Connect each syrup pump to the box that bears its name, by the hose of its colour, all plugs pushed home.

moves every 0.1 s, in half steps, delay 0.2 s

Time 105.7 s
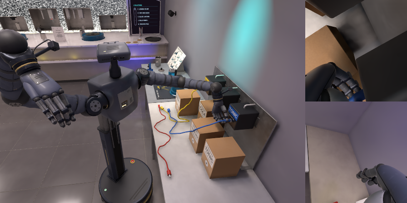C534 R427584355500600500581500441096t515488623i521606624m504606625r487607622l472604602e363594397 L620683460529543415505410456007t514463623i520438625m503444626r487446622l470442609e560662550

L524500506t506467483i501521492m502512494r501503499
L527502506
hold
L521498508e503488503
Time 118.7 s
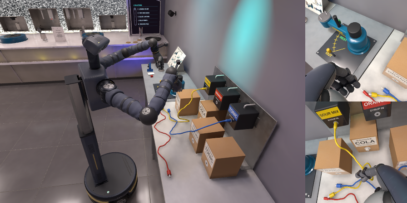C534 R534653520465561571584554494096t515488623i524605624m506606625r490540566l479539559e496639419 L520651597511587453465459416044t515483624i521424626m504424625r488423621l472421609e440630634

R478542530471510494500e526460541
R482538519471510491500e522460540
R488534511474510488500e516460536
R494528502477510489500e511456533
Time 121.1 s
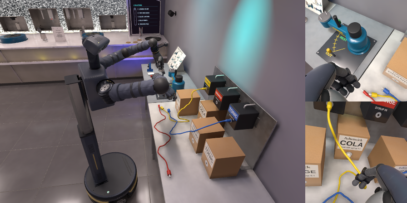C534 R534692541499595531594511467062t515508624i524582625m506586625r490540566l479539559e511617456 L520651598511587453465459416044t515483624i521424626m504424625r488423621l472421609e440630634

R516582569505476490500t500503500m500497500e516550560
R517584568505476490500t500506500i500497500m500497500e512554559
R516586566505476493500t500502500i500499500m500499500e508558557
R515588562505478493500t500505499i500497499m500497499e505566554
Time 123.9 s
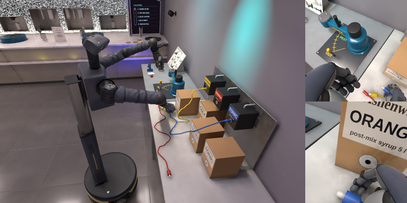C534 R542753579497593537600500508029t515525625i523569625m506569625r490540566l479539559e512662493 L520651597511587452465459416044t515483624i521424626m504424625r488423621l472421609e440630634

Rt500506500i500496500m500495500
Rt500506500i500496500m500494500
Rt500501500i500498500m500494500
Rt501510497i500496499m500496498r500500499
Rt502521493i499492498m499492496r500500497l500500498
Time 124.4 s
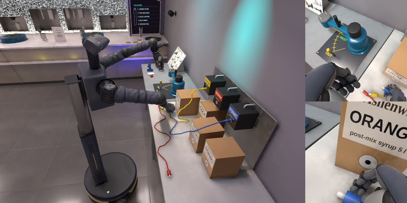C534 R542752579497593537600500508023t515528625i523567625m507566626r490540566l479539559e512662493 L520651597511587452465459416044t515483624i521424626m504423625r488423621l472421609e440630634

Rt503529488i499488496m499489494l501500497
Rt502527489m499488494r500500497
Ri498487496m499487495r500500497l501501497
Rt501518494i498490497m500490496r500500497
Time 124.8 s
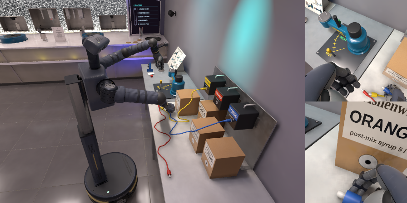C534 R542753579497593537600500508020t515531624i524566625m506565625r490540564l479539557e512662493 L520651597511587452465459416044t515483624i521424626m504423625r488423621l472421609e440630634

Rr500500497l500500498
Rr500500497l500500498
Rl500500498
Rt502519494r500501497l500501498
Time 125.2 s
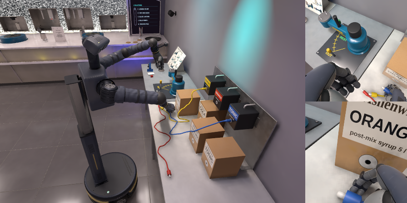C534 R542753579497593537600500508020t515531624i523566625m507565625r490540560l479540554e512662493 L520651597511587452465459416044t515483624i521424626m504424625r488423621l472421609e440630634

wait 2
Rt501510498i500495499m499495499
Rt500501500i500500501m500499500r500499501
Rt500499500i500502500m500502500
Rt500498500i500503500m500503500
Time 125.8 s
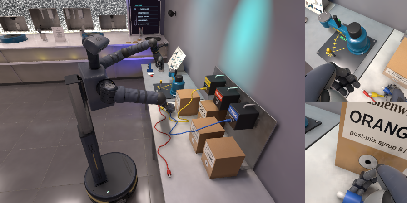C534 R542753579497593537600500508021t515530624i523566625m507565625r490541557l479541552e512662493 L520651597511587452465459416044t515483624i521424626m504424625r488423621l472421609e440630634

Rt500498499i500503499m500503499l500499501
Rm500502500
Rt500497500i500501500r500500502l500500502
Ri500499500r500500503l500500503
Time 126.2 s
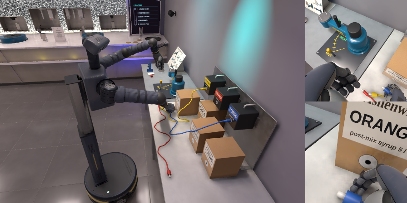C534 R542753579497593537600500508026t515528624i523569625m507568625r491540558l479540552e512662493 L520651597511587452465459416044t515483624i521424626m504423625r488423621l472421609e440630634

Rt500504501i500497501m500495500r499500507l501499506
Ri500496500
Ri500496500m500495500
Rt500501500i500494500m499500500
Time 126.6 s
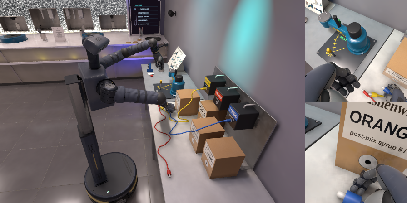C534 R542752579497593537600500508026t515527625i523568625m507567625r490539563l479539557e512662493 L520651597511587452465459416044t515483624i521424626m504424625r488423621l472421609e440630634

Rt501506498i500498499m499497499
Rt502517495i499494498m499493497r500501498l500501499
Rt503527490i499490496m500488495r500500497l500500497
Rt503528490i498487496m500487495
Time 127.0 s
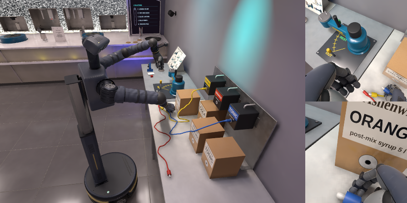C534 R542752579497593537600500508022t515528625i524566625m506565625r490540566l479539559e512662493 L520651597511587452465459416044t515483624i521424626m504424625r488423621l472421609e440630634

Rr500500497l501500497
Rm499486494r500500497
Rl501501498
Rr500501497l500501498
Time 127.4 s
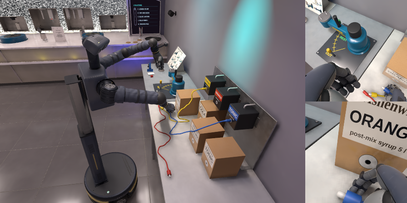C534 R542753579497593537600500508020t515531624i523566625m507565625r490540562l479539556e512662493 L520651597511587452465459416044t515483624i521424626m504424625r488423621l472421609e440630634

hold
R500496500503498500500t502526490r500501497l500500498
R499490499504500502500
R498482494507502502500r500501498l500501498
R496472490511504504500
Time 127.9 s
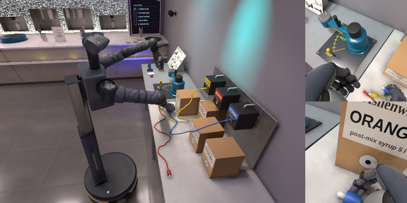C534 R542752579497592538600500509020t515531624i523566625m506565625r490541559l479540553e512662493 L520651598511587452465459416044t515483624i521424626m504424625r488423621l472421609e440630634

R496464480515508505500
R493456468521514506500r500501499l500501499
R493450453527522503500e506498420
R490448434531530502500
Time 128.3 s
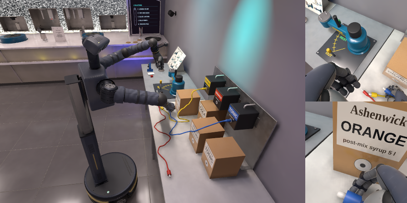C534 R541747577496589545600502505020t515531624i523566625m506565625r490541557l478541551e514661486 L520651598511587452465459416044t515483624i521424626m504423625r488423621l472421609e440630634

R488448423533536501500e487528392
R488452417530540498500e471550389
R490454410526542496500e458562398
R492456406522544494500e450560408
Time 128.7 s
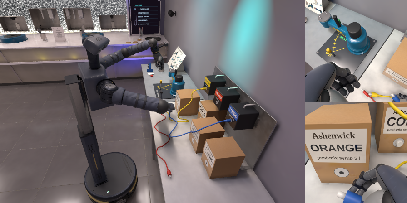C534 R540735564506577563599505485020t514531624i523566625m506565625r490542556l478542551e513663466 L520651598511587452465459416044t515483624i521424626m504424625r488423621l472421609e440630634

R493460405517546495500e448552420
R495462403514546495500e447546432
R496464402511544498500e448540442
R498466401507544499500e451534447
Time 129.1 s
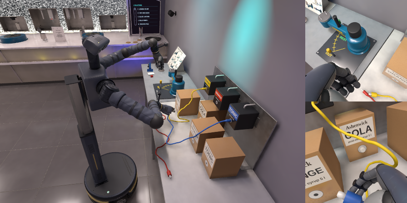C534 R539724545530565569589506455020t514531624i523566625m506565625r490542556l478542551e504675445 L520651597511587452465459416044t515483624i521424626m504424625r488423621l472421609e440630634

R500466401506544500500e452528455
R500468401504542502500e453526459
R502470402501542504500e454524463
R503472401501542507500e457522469
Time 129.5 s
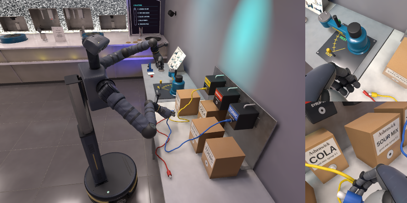C534 R540716523552560560570510429020t514531624i523566625m506565625r490542556l478542551e493681433 L520651597511587452465459416044t515483624i521424626m504423625r488423621l472421609e440630634

R505474400502542509500e456520472
R506476398501540510500e456520475
R508478400502540511500e456522480
R509482399501540513500e460524485
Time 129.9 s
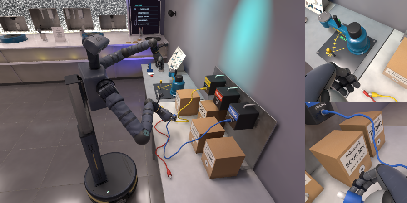C534 R541709501566562543545514412020t514531624i523566625m506565625r490542556l478542551e484685426 L520651597511587452465459416044t515483624i521424626m504423625r488423621l472421609e440630634

R511486397502538514500e470508481
R512490396503538516500e482488473
R514494395505538517500e486476472
R515496396506538516500e487476474
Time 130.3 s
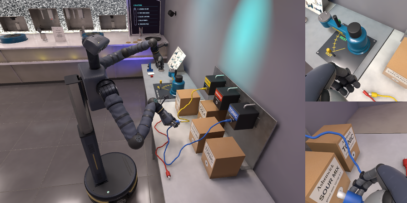C534 R544704478570567525518518403020t514531624i523566625m506565625r490542556l478542551e476688421 L520651597511587452465459416044t515483624i521424626m504424625r488423621l472421609e440630634

R518502396506536516500
R519508398506534519500
R519514398509530519500
R520524399509528519500e490482482
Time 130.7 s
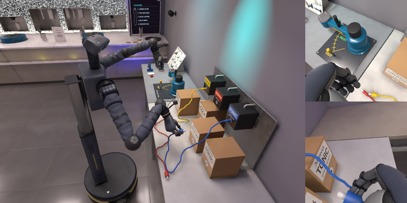C534 R547704455566575510488523403020t514531624i523566625m506565625r490542556l478542551e472683415 L520651597511587452465459416044t515483624i521424626m504424625r488423621l472421609e440630634

R522532401509526519500e498476483
R524536404510524518500e501482489
R525546408513518518500e503492497
R528554414513512518500e507496502
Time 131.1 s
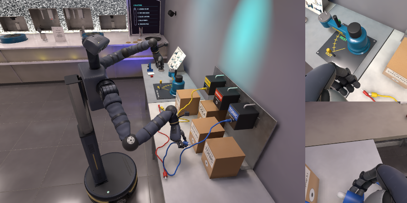C534 R552709433556583502465526410020t514531624i523566625m506565625r490542556l478542551e470680411 L520651597511587452465459416044t515483624i521424626m504424625r488423621l472421609e440630634

R530566423513502515500
R532578437516488512500
R531578462518474505500
R525568492517462498500
